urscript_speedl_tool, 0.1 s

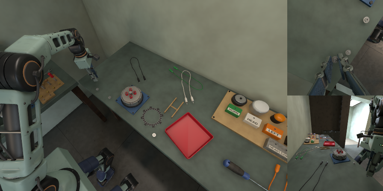R -362 603 535, 0 100 0, 8 0 -100, 17. Base. Camera 689, -7 84 53, 100 9 0

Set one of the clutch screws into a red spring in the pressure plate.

speedl(in_tool([0.182, 0.110, -0.140, 0.00, 0.00, 0.00]), a=5)
rq_move(255)
set_base([0.000, 0.000, 0.00])
